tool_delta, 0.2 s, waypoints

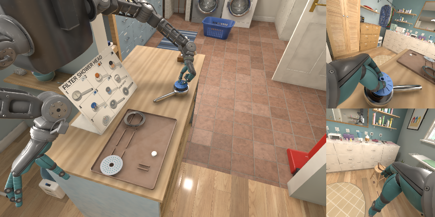R -321 518 231, 21 92 -35, -79 -5 -61, 96, tips 15 -12 123, 21 106 124, 4 106 125, -13 107 122. L 114 706 969, -55 70 -46, -64 0 77, 5, tips 15 -32 124, 15 -61 125, 7 -44 66, -10 -42 59. Base. Camera 784, 0 69 72, 100 0 0

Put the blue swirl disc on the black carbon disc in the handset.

R500500500 L497501504500500500495t501496499i501504499m500500500r500500499 B500500500
